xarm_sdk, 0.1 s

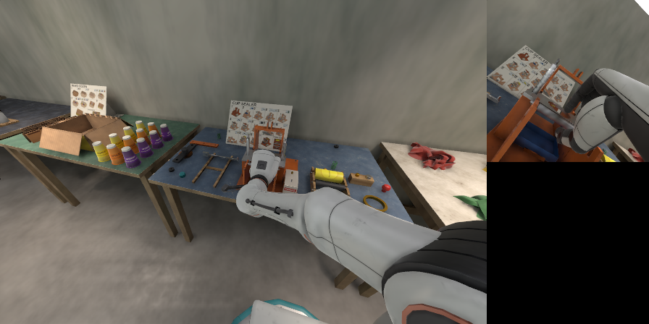R 620 251 137, 72 -2 -69, 69 0 72, 20, tips 21 38 176, 22 96 178, 9 62 103, -14 57 94, -31 57 83. Base. Head 15 37. Camera 25 180 606, 77 21 -60, 26 -97 0
arm.set_servo_cartesian([619.6, 251.1, 137.0, 133.7, 0.8, 89.4])
arm.set_gripper_position(124)
arm.move_thumb(21.2, 37.9, 176.1)
arm.move_index(21.8, 96.3, 177.8)
arm.move_middle(8.9, 61.8, 103.0)
arm.move_ring(-13.9, 57.4, 93.8)
arm.move_little(-30.5, 56.6, 82.8)
base.move(0.0, 0.0, 0.0)
head.move(15.1, 37.0)

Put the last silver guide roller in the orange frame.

arm.set_servo_cartesian([607.7, 250.9, 151.0, 134.3, 0.5, 89.4])
arm.set_gripper_position(126)
arm.move_thumb(21.5, 38.4, 176.1)
arm.move_index(21.5, 94.9, 177.7)
arm.move_middle(8.7, 62.2, 104.4)
arm.move_ring(-14.0, 57.2, 93.3)
arm.move_little(-30.6, 55.5, 84.1)
base.move(0.1, 0.0, 0.0)
